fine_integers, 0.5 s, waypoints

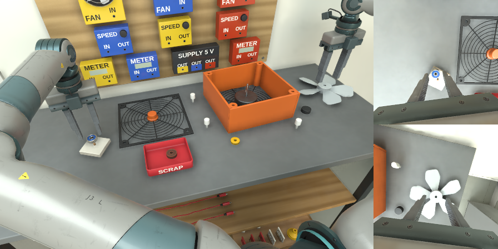R 651 -323 63, 0 0 -100, 5 -100 0, 63. L 616 537 47, 0 0 -100, 15 -99 0, 46. Base. Camera 3 355 546, 74 -15 -66, -24 -97 -5
65069,-32285,6309,31400,749,-16,6263,61581,53703,4660,-31304,-2294,11,4558,0,0,0

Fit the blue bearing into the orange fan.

65030,-32303,6307,31382,744,-27,6263,61586,53749,2821,-31314,-2298,2,4558,-9,19,1
